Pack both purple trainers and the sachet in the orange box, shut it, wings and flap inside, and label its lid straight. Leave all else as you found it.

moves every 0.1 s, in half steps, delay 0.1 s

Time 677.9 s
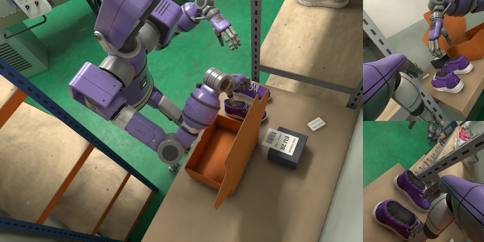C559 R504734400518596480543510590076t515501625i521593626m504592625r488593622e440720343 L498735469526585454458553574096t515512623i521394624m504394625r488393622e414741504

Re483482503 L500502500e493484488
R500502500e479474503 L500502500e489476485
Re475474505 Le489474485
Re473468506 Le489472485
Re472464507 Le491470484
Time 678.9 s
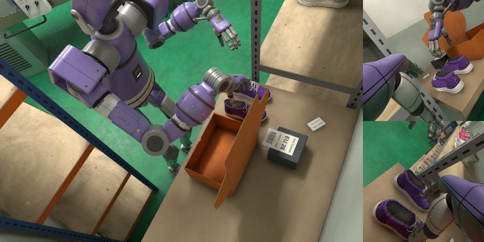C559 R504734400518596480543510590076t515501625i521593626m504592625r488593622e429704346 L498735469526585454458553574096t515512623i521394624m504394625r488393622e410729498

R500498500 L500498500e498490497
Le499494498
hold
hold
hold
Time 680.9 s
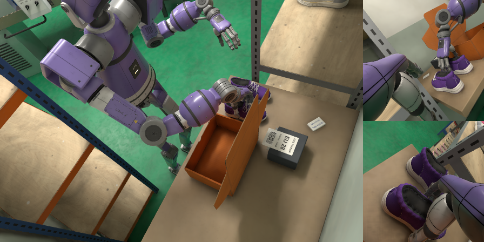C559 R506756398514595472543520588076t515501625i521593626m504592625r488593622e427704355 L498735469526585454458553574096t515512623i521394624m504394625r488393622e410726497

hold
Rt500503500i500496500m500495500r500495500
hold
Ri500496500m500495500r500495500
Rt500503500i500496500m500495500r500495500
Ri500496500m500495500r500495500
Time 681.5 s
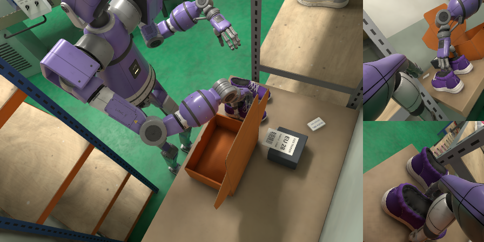C559 R506756398514595472543520588069t515503625i521589626m504587625r488588622e427704355 L498735469526585454458553574096t515512623i521394624m504394625r488393622e410726497

Rt500503500i500496500m500495500r500495500
Rt500503500i500495500m500495500r500495500
Rt500503500i500495500m500499500r500495500
Rt500503500i500495500m500501500r500495500
Rt500503500i500495500r500495500
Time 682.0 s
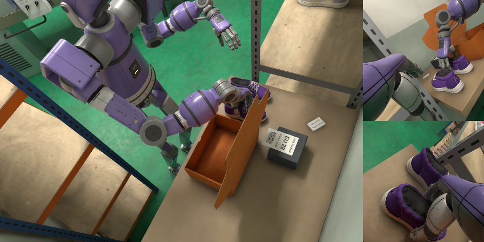C559 R506756398514595472543520588059t515508625i521582626m504582625r488580622e427704355 L498735469526585454458553574096t515512623i521394624m504394625r488393622e410726497

Rt500503500i500500499m500501500r500495500
Rt500504500i500501500r500495500
Rt500504500r500495500
Rt500504500r500501500
Rt500505500r500502500
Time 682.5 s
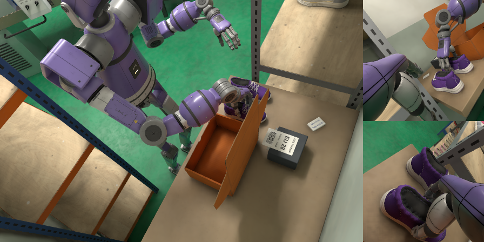C559 R506756398514595472543520588054t515513625i521581625m504583625r488574622e427704355 L498735469526585454458553574096t515512623i521394624m504394625r488393622e410726497

Rr500502500
Rt500502500i500499500m500499500r500501500
Rt500505499i500496500m500498500
Rt500510498i500494499m500497499
Ri500494499m500497499
R500492500t500511498i500492499m500495499r500498500
R500480500m500496500
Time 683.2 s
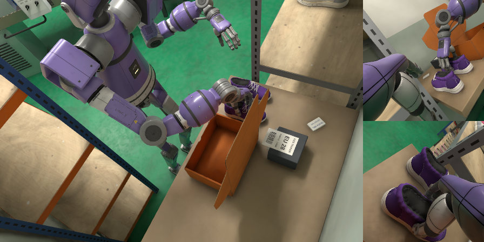C559 R506756398514595472543520588047t515518624i521580625m504580625r488577622e427704355 L498735469526585454458553574096t515512623i521394624m504394625r488393622e410726497

R498458501502502499500i500491499m500496500r500497499
R491432505507508496500t501509499m500497500r500497499
R483412507512514493500i500492499m500497500
R477400509516518491500t501507500m500497500
R472402504517526490500t500507499i499493499
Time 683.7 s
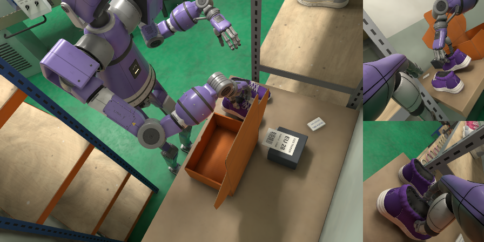C559 R504742399516596476548514587036t515524623i521574625m504576625r488573621e426702351 L498735469526585454458553574096t515512623i521394624m504394625r488393622e410726497

R469412495516536488500t500508499m500497500
R468434481511544491500i499493499m500496499
R468462465507550496500t501508498
R471484454503554498500t501509498i500493499
R474496451500556500500
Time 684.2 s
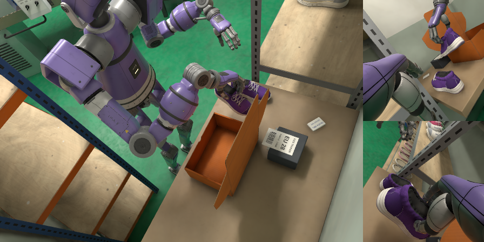C559 R496722396517597481575499566034t515524624i521572625m504574625r488573621e419704344 L498735469526585454458553574096t515512623i521394624m504394625r488393622e410726497

R474498448498558501500
R473500446498558501500
R473502446500556500500
R474502448500556500500
R474504448498556501500
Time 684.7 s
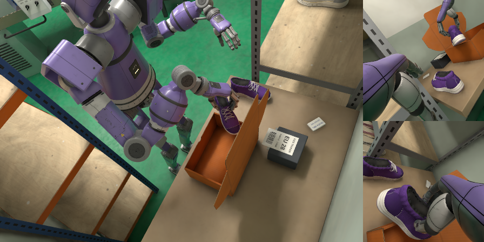C559 R489722382506597476598498519032t516525624i521572625m504573624r488573621e412708343 L498735469526585454458553574096t515512623i521394624m504394625r488393622e410726497

R474506448498556501500
R473508446499556503500
R473512446499556503500
R477514449498552501500
R479514456498542501500
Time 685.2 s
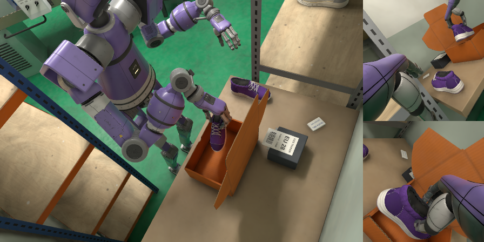C559 R481723367493597477595499467032t516526624i521572625m504573624r488573621e409712345 L498735469526585454458553574096t515512623i521394624m504394625r488393622e410726497

R486508471498528501500e496500498
R493504488
hold
hold
Rt499508499m500497500
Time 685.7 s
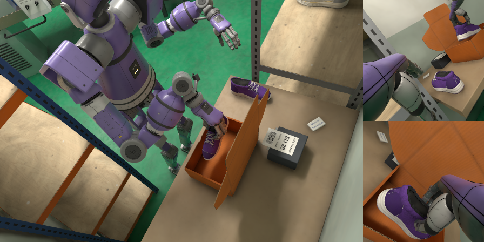C559 R478725361488597478585499448031t516526624i521572625m504573624r488573621e407712345 L498735469526585454458553574096t515512623i521394624m504394625r488393622e410726497

R501506502501496502500
R501518502503488505500
R501536502506484510500i500493499m500496499
R501552502507484517500
R501560502508488518500t501509498i500493499
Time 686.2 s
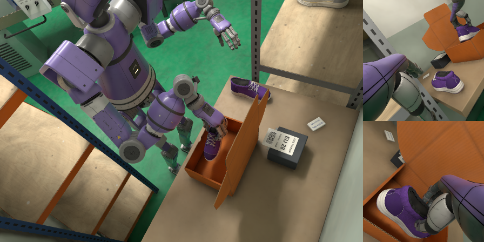C559 R478730361485597479589504454031t514526624i521571625m504573625r488573621e406713344 L498735469526585454458553574096t515512623i521394624m504394625r488393622e410726497

R503564501510494517500
R503564501508498514500
R503560501505500509500
R500554500
R500544500501500502500
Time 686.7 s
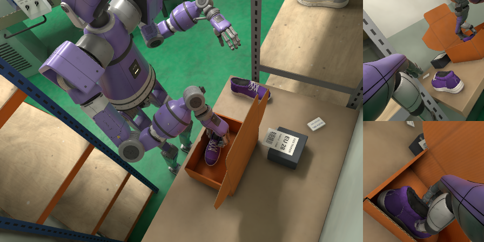C559 R478746362473595485589519460030t515526624i521571625m504572625r488573621e404715347 L498735469526585454458553574096t515512623i521394624m504394625r488393622e410726497

R499536498
R497528499500500500500
R497524499
Rt503514498i500496500m500499500
hold
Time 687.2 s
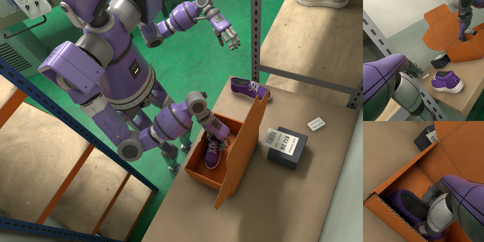C559 R478754362473595485589520460033t513521624i521569625m504570624r488573621e402717348 L498735469526585454458553574096t515512623i521394624m504394625r488393622e410726497

hold
Rt505515497
Rt502507499i500497500m500499500
Rt500499500i500499500m500499500
Rt500497500i500500499m500500499r500501500
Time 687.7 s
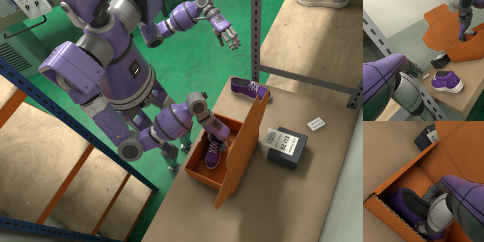C559 R478754362473595485590519460033t513523624i521571626m504572625r488573621e402717348 L498735469526585454458553574096t515512623i521394624m504394625r488393622e410726497

Rt500497500i500501499m500501499r500502500
Rt500498500i500502500m500502500r500503500
Rt500498500i500502500m500503500r500504500
Rt501496500i500506500m500506501r500505500
Rt502497500i500506500m500507501r500503500
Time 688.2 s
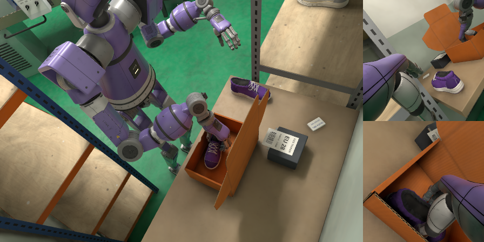C559 R478755362472595485589520460041t512517625i521573625m504574624r487576621e401717348 L498735469526585454458553574096t515512623i521394624m504394625r488393622e410726497

Rt503498500m500503501
Rt502500500i500501501r500500501
R500492500t501501500i500499500
R500478500
R500458500499500498500e512488489
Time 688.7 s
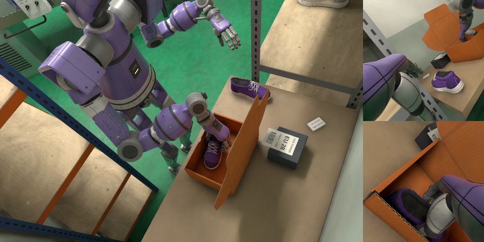C559 R478754362472595485589520460049t515514625i521579626m504578625r487579622e401717348 L498735469526585454458553574096t515512623i521394624m504394625r488393622e410726497

R500440500497500495500
R499422503496500489500t500501500
R499406505492496479500
R507412519492484474500
R520432539496466477500
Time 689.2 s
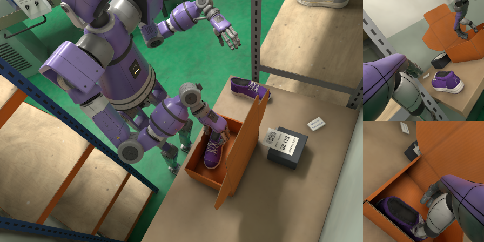C559 R478737362482597482591510460047t515515625i521578625m504578625r487579622e404714345 L498735469526585454458553574096t515512623i521394624m504394625r488393622e410726497

R530460556501452481500
R535484561505446488500
R539496563505444493500e511488491
R540498565506442494500
R540500565508442493500
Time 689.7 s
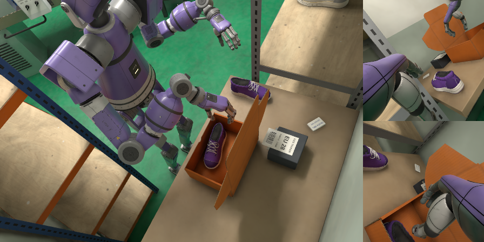C559 R487727376505598480600495501047t515516625i521578625m504578625r487579622e406711343 L498735469526585454458553574096t515512623i521394624m504394625r488393622e410726497

R543506570508440493500
R544510572506442494500
R545512578504442495500
R548518583504442495500
R552524590502442496500
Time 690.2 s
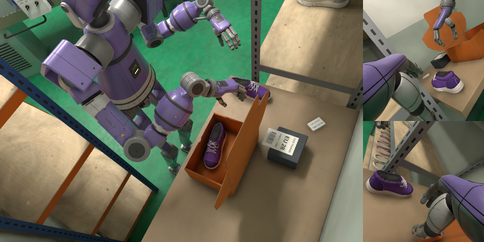C559 R498728395518598490586490551047t515516625i521578625m504578625r487579622e414708344 L498735469526585454458553574096t515512623i521394624m504394625r488393622e410726497

R553528592500444496500
R552532594500446496500
R546532584498454497500
R538526570498462497500
R524516546501474497500
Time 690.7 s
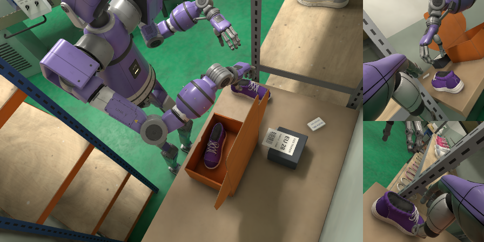C559 R512735418523597499551488585047t515516625i521578625m504578625r487579622e430702357 L498735469526585454458553574096t515512623i521394624m504394625r488393622e410726497

R511508524502488499500
R503502505
R500500500500500500500
hold
R503506498t500494500i500506500m500506500r500506500
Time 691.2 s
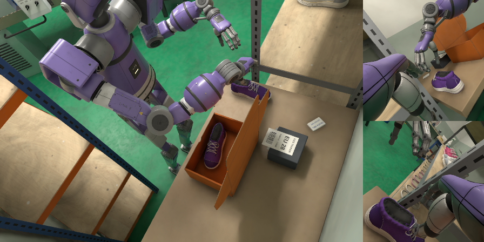C559 R515737425524597502540488591047t515516625i521578625m504578625r487579622e434700362 L498735469526585454458553574096t515512623i521394624m504394625r488393622e410726497

R509516495498498501500t500489500i500511500m500511500r500511500e506492499
R510526494t500486500i500514500m500513500r500513500e511488498
R510534494498498501500e509488499
R507540496e507490500
R502542499e504494500
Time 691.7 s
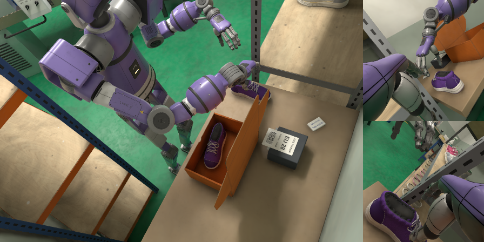C559 R517742424523597501539489591073t515503625i521591625m504591625r487591622e436698362 L498735469526585454458553574096t515512623i521394624m504394625r488393622e410726497

R500542500e504496500
R500542500e504496502
R500538500e503498505
R500530500e503498505
R499522498e502500503
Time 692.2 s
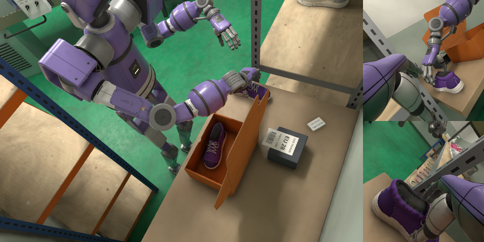C559 R518753424523597501539489592076t515501625i521592625m504592625r487592622e437696363 L498735469526585454458553574096t515512623i521394624m504394625r488393622e410726497

R499510498
hold
R500500500
hold
Rt500504500i500494500m500495500r500496500
hold
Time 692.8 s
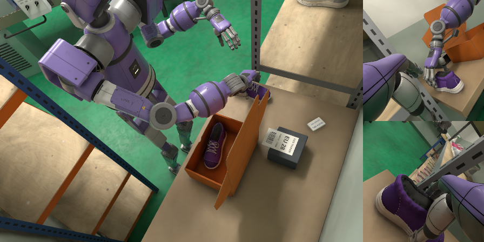C559 R517756423523597501539489592076t515501625i521592625m504592625r487592622e437697364 L498735469526585454458553574096t515512623i521394624m504394625r488393622e410726497

Rt500504500i500494500m500495500r500496500
Rt500504500i500494500m500495500r500496500
Rt500504500i500494500m500495500r500496500
Rt500504500i500494500m500495500r500496500
Rt500504500i500495500m500495500r500495500
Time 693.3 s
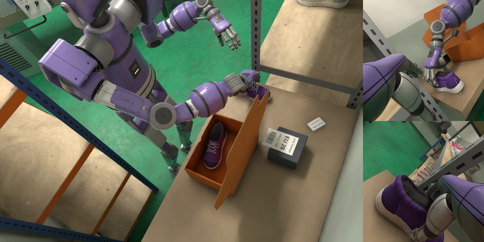C559 R517756423523597501539489592060t515507625i521582625m504583625r487586622e437697364 L498735469526585454458553574096t515512623i521394624m504394625r488393622e410726497

Rt500504500i500495500m500495500r500495500
Rt500504500i500495500m500495500r500495500
Rt500504500i499500500m500495500r500495500
Rt500504500i500501500m500495500r500495500
Rt500504500m500495500r500494500
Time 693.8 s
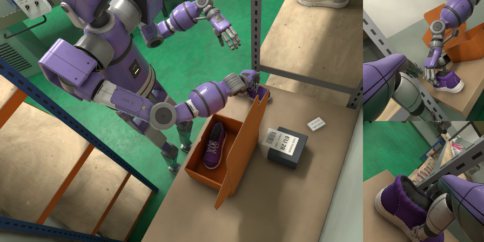C559 R517756424523597501539489592049t515513625i521578625m504576625r488578622e437697364 L498735469526585454458553574096t515512623i521394624m504394625r488393622e410726497

Rt500504500m500501500r500494500
Rt500502500i500499500m500499500
Rt500506499i500496500m500498499
Rt500510499i500494500m500495499r500498499
R500494500t501511499i500494500r500497499
R500480500t501512498i500493499m500494499e506484487
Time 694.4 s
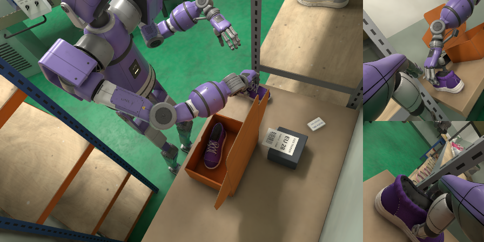C559 R517756423523597501539489592045t515515624i521577626m504576625r487573622e437697364 L498735469526585454458553574096t515512623i521394624m504394625r488393622e410726497

R496456498500504500500t500513498m500494499r500498500
R489428493500508500500
R479412487502514499500
R472400484503518498500
R465404476503524498500
